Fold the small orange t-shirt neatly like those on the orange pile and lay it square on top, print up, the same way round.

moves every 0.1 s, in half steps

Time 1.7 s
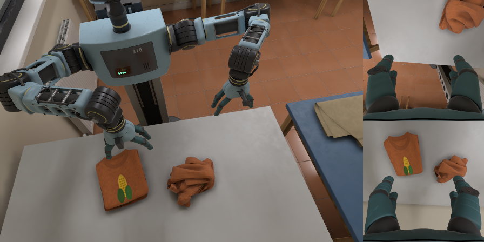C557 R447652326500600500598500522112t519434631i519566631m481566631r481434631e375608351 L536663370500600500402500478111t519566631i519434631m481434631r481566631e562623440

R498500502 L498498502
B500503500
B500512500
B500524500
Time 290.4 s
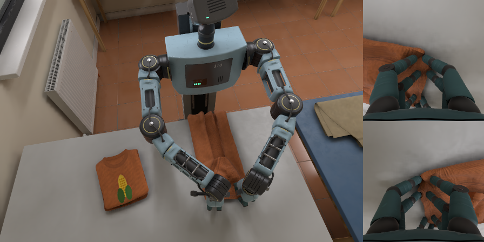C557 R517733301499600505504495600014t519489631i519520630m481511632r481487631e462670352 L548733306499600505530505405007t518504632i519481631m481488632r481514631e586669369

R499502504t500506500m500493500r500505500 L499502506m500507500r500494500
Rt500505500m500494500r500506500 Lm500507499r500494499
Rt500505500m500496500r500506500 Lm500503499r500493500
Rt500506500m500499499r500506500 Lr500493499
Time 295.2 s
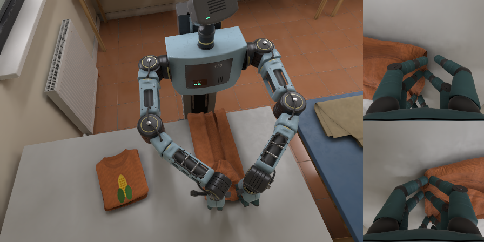C557 R517728299500600500504500600000t518502630i519517630m481510632r481494632e461668351 L548728303500600500531500405013t518528631i519499624m481492631r481507631e588667369

Li500485506
Li500487505
hold
hold
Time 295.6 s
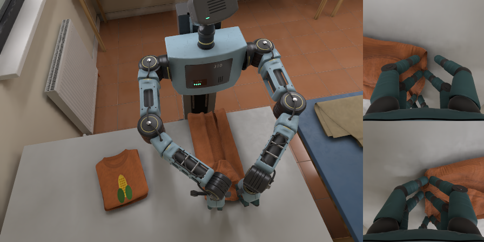C557 R517728299500600500504500600000t518502630i519517630m481510632r481494632e461668351 L548728303500600500531500405028t518528631i519484630m481492631r481507631e588667369

R499494508499498496500 L501494508499502504500
R498488514499498494500 L500488514497502506500e523490505
R495482520499496490500e464490499 L499482520497502510500
R495478522500496488500 L497478524496504512500
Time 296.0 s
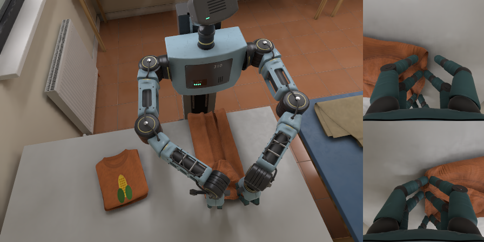C557 R517727300503600500503500600000t518502629i519517630m481510632r481494632e457667351 L548727305497600499530500405029t518528631i519482631m481492631r481507631e591666370

R495476523500496488500 L499476524498504512500
R495474523500496488500 L499474524496504512500
R494472525499496490500 L498472526497504510500
R494470527497494492500 L498470528495506507500
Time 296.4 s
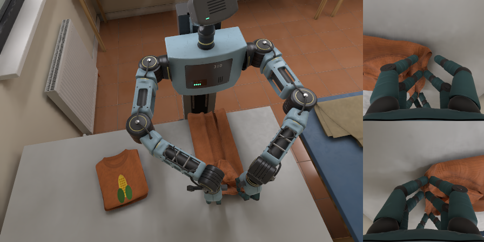C557 R516723304510600499501501600000t519502629i519517630m481510632r481494632e450666351 L548723308491600497528499404029t518528631i519482631m481492631r481507631e598665372

R496466530495494493500 L496466530493506505500
R496464530495494493500 L496464530493506505500
R496462532495494493500 L496462532493506505500
R494460531495494495500 L498460532493506505500
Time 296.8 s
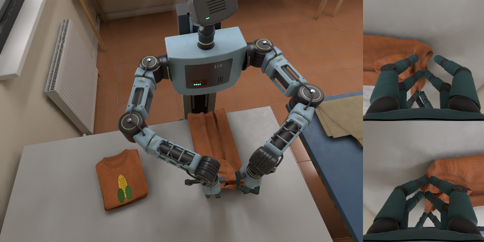C557 R516718308514599497497504600000t519502630i519517630m481510632r481494632e444664352 L547718313488599493525496403029t518528631i519482631m481492631r481507631e604663374

R493458533493494495500 L495458534492506503500
R495458538492494497500 L497456538492504501500
R494456540490496497500 L494456540490504501500
R494456542490496497500 L494456542490504501500
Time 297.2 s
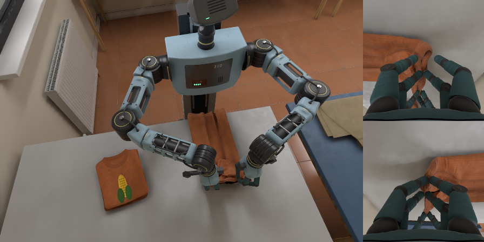C557 R515711313516598493495508600000t519502630i519517630m481510632r481494632e438662353 L546711318487598488522492403029t518528631i519482631m481492631r481507631e609661377

R494456542490496497500 L494456542490506501500
R494458542492496497500 L496458542490504501500
R492458541492496497500 L494460542492504499500
R494460542492496499500 L494460542494502499500
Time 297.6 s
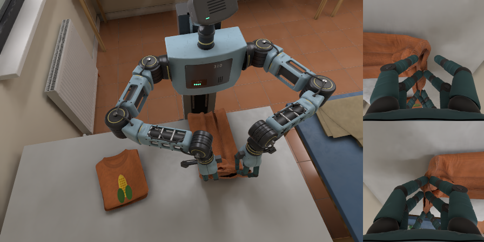C557 R514704320518598488493514599000t519502630i519517630m481510632r481494632e433660355 L545704324486598483520486403029t518528631i519482631m481492631r481508631e613659380

R494460542 L494460542494502499500e514476512
R494460542494498499500 L494460542494502499500
R494462540494498499500e483482508 L494462540494502499500
R495466536494498499500e487482506 L495466536
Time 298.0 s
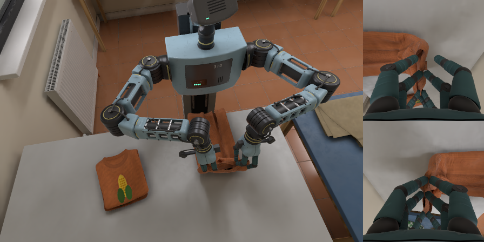C557 R513698326519597484492518598000t519502630i519517630m481510632r481494632e430657356 L544698330486597479519482403029t518528631i519482631m481492631r481508631e616655382

R496474530494498499500e487484506 L496474530496502499500
R497480522 L497480522496502499500
L498488514496502499500
R499494508
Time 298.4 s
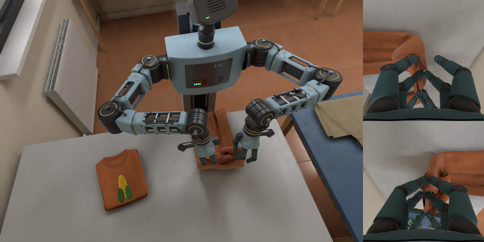C557 R513694329519596482491520597000t519502630i519517630m481510632r481494632e429655357 L544694334487596477518480404029t518528631i519482631m481492631r481508631e617653383

hold
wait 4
R500498502498500500500
hold
R500502498 L500502500
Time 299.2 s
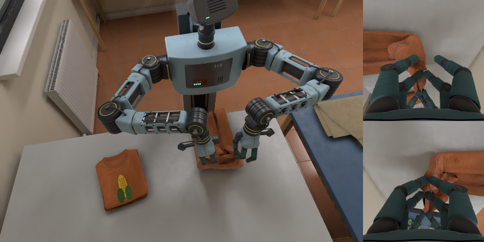C557 R513694330519596481491521597000t519502630i519517630m481510632r481494632e429655357 L544694334487596477518479404029t518528631i519482631m481492631r481508631e617653383

R501510490502500500500 L501510490502500500500
R503520480504500501500 L505518480504500501500
R504526474506502501500 L506526473506498501500
R504528470506502501500 L504528470506498501500
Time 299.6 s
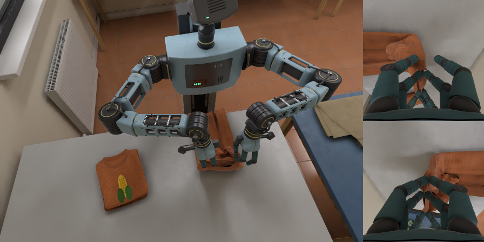C557 R513697327519597483491519598000t519502630i519517630m481510632r481494632e430656357 L544697332486597479518481403029t518528631i519482631m481492631r481508631e617654382

R504528470506502501500 L504528470506498501500
R504528470 L504528470
R504530470504502501500 L504530470504498501500
R504530470506502501500 L504530470504498501500
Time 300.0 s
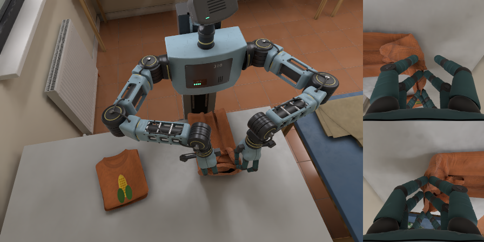C557 R514702322519597486492515598000t519502630i519517630m481510632r481494632e432658355 L545702326486597482519485403029t518528631i519482631m481492631r481508631e615657381

R502530470506502501500 L504530472506498501500
R504530470506502501500 L504530472506498501500
R504530470506502503500 L504530470508496499500
R504530470506504503500 L504530470508496499500
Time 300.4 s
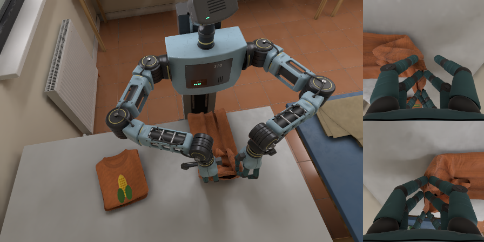C557 R514707317518598490493511599000t519502630i519517630m481510632r481494632e435660354 L546707322486598486520489403029t518528631i519482631m481492631r481507631e612659379

R504532472506504503500 L504532472508496499500
R504532472508504503500 L504532472506496501500
R504530474508504501500 L504530474506496501500
R504528474506504503500 L504530474506496499500
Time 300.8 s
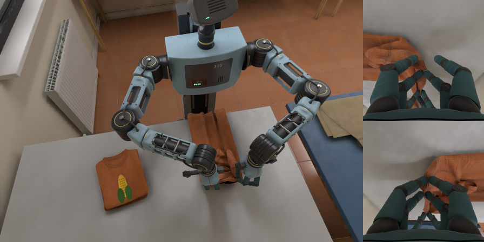C557 R515712312516599494495507600000t519502630i519517630m481510632r481494632e440663353 L546712317486599490522493403029t518528631i519482631m481492631r481507631e608661376

R503530476506504503500 L503530476506496499500
R501532476503504505500 L503530476505496497500
R503532476503504505500 L503530476505496497500
R503532476503504505500 L503532476505496497500
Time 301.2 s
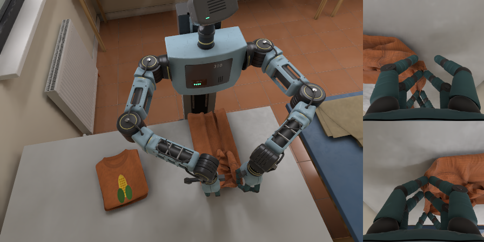C557 R515716308514599497497504600000t519502630i519517630m481510632r481494632e444664352 L547716313487599493524496403029t518528631i519482631m481492631r481507631e604663374

R503530478503504505500 L503530478505496497500
R502526482503504505500 L502526482505496497500
R502520486503504505500 L502520486505496497500
R501514492503504505500 L501514490505496497500
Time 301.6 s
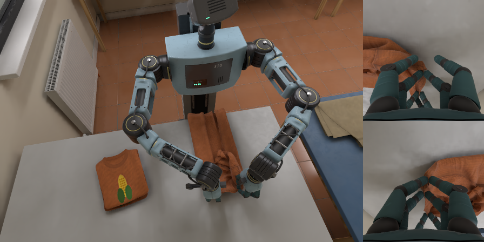C557 R516722304511599499499501600000t519502630i519517630m481510632r481494632e449666352 L547722309490599496526499404029t518528631i519482631m481492631r481507631e600665372

hold
R500502500
hold
hold
R500502500 L500502500
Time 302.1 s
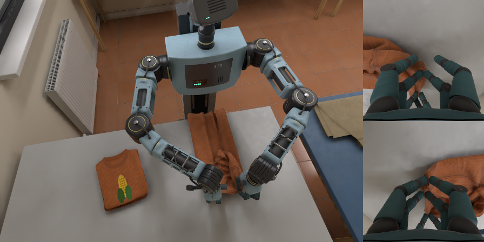C557 R516723304510600500500500600000t519502630i519517630m481510632r481494632e450666351 L547723308491600498527500404029t518528631i519482631m481492631r481507631e598665372

R501506496500502502500 L500506498500498498500
R501512494 L501510494
R501518490499502504500 L501514492501498496500
R502522488499502506500 L501520490501498494500
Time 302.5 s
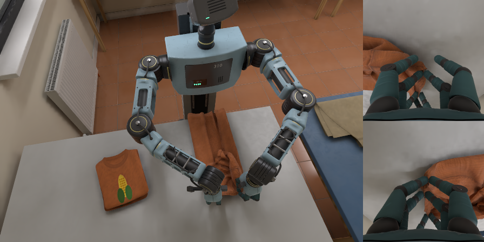C557 R516724302509600500501500600000t519502630i519517630m481510632r481494632e452667351 L547724307492600498528500404029t518528631i519482631m481492631r481507631e596666371

R502526486499502508500 L502522488501498492500
R502526486499504508500 L502522488501498492500
R502524486 L502520488501498494500
R501518490499502504500 L501516490501498496500
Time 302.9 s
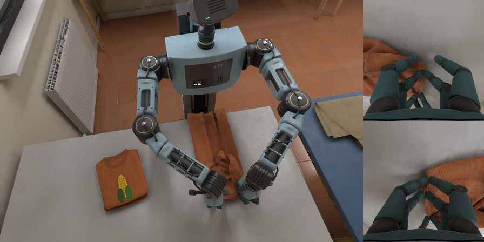C557 R517729300505600500503500600000t519502630i519517630m481510632r481494632e457668351 L548728305495600499529500404029t518528631i519482631m481492631r481507631e592667370

R501514492499502504500 L501512494501498496500
hold
L500504500
R500500502
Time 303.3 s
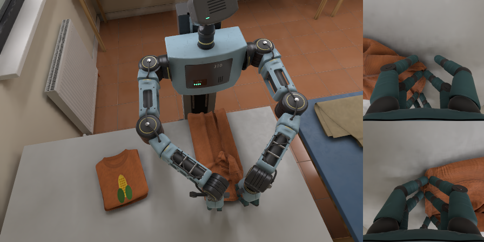C557 R517731299503600500503500600000t519502630i519517630m481510632r481494632e459669351 L548730304497600499530500405029t518528631i519482631m481492631r481507631e590668369

R500500502500500500500
hold
hold
L502496502t500495500i500495500m500531479r500470479
R499498504 Lm500493498r500509498
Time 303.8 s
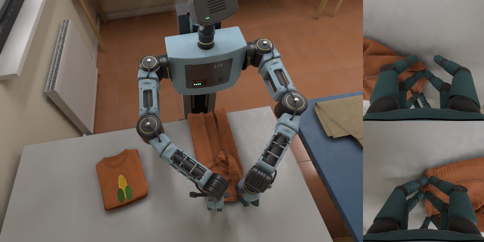C557 R517731299503600500503500600000t519502630i519517630m481510632r481494632e459669351 L548730304497600499530500405029t518526631i519480631m481492631r481508631e590668369

L502494502m500478499r500523499
L500494502m500476499r500525499
L500492500i500499500m500485501r500515501
Lm500498501r500501501
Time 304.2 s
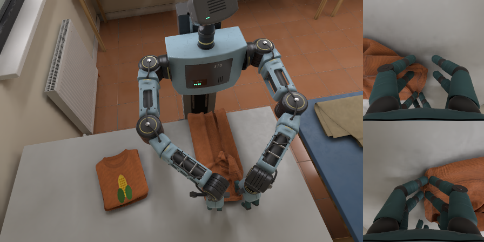C557 R517731299503600500503500600000t519502630i519517630m481510632r481494632e459669351 L548729303497600499530500405029t518523631i519477631m481472630r481528630e590668369

L500494500m500504501r500495501
L500494502
Lm500503500
hold
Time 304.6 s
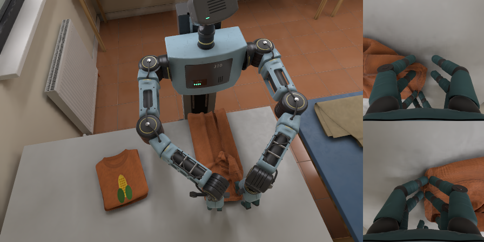C557 R517731299503600500503500600000t519502630i519517630m481510632r481494632e459669351 L548728303497600499530500405029t518523631i519477631m481476631r481523631e590667369

hold
hold
L502484502500496500500
L504468503500492498500
L503458505500488498500
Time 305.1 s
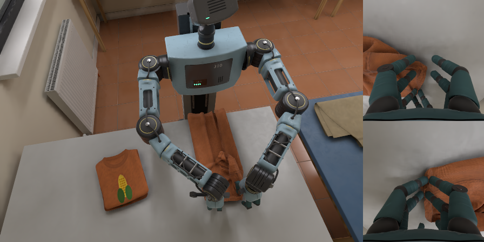C557 R517731299503600500503500600000t519502630i519517630m481510632r481494632e459669351 L549726303498600499532500405029t518523631i519477631m481477631r481523631e590666369

L505454505500486498500e499474496
L505456505500486498500
L507458505503488496500
L507464507503488496500
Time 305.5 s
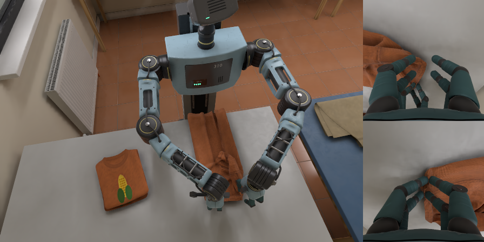C557 R517731299503600500503500600000t519502630i519517630m481510632r481494632e459669351 L549720304499600499539500408029t518523631i519477631m481477631r481523631e591662369

L507466507500486498500
L509472507500476500500
L511474510498466500500
L512476514498458502500
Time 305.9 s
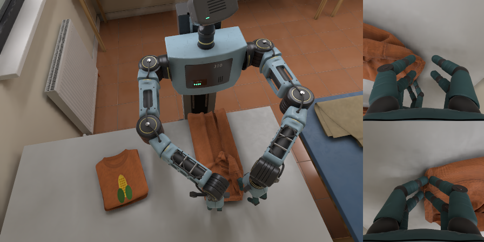C557 R517731299503600500503500600000t519502630i519517630m481510632r481494632e459669351 L551714304500600499552500414029t518523631i519477631m481477631r481523631e592660370

L514478518496456501500
L517478523496454501500
L518480527496454501500
Re504502501 L518480531498454502500e538488515
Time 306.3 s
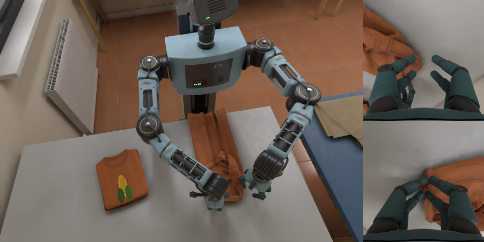C557 R517731299503600500503500600000t519502630i519517630m481510632r481494632e459669351 L554711308499600496571498430029t518523631i519477631m481477631r481523631e598659372

Re506494499 L515482534498454502500
L515482536498454502500
L517482537498454502500
L517484539498454502500
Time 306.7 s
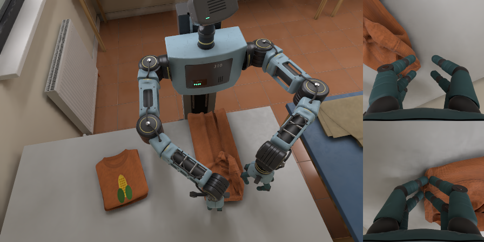C557 R517731299503600500503500600000t518502630i519517630m481510632r481494632e459668351 L556709312499600495585498448029t518523631i519477631m481477631r481523631e605657375

L515486538498454502500
L513488538496454501500
L511488538496454501500
L509490538495454503500
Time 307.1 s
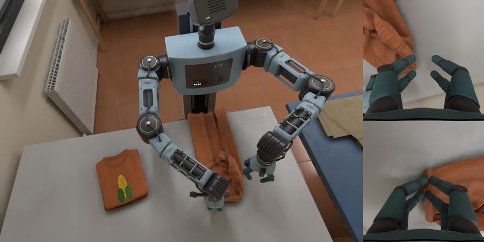C557 R517731299503600500503500600000t519502630i519517630m481510632r481494632e459668351 L558706319500600492597498475029t518523631i519477631m481477631r481523631e611657378

L507490537497454504500
L503494537497452504500
L499496534498454502500
L496498532498454502500
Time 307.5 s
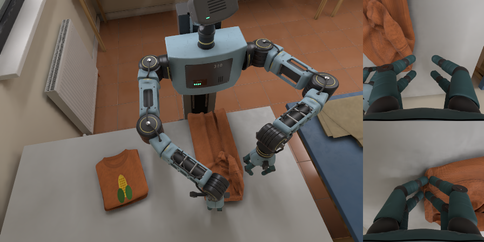C557 R517731299503600500503500600000t519502630i519517630m481510632r481494632e459668351 L559706324501599490600499500029t518523631i519477631m481477631r481523631e615657381

L494498531500456502500
L492498531499456504500e509496507
L489498533499458504500
L487498535499458504500
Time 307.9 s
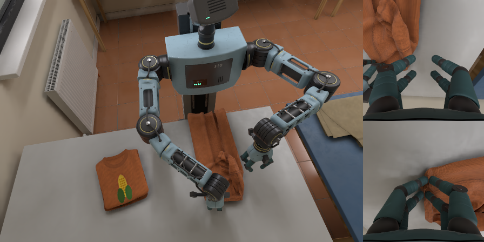C557 R517731299503600500503500600000t519502630i519517630m481510632r481494632e459668351 L558705329502599490597501525029t518523631i519477631m481477631r481523631e617656382

L485498536499458504500
L485500536501458504500
L485500536501458506500
L483500538499458506500
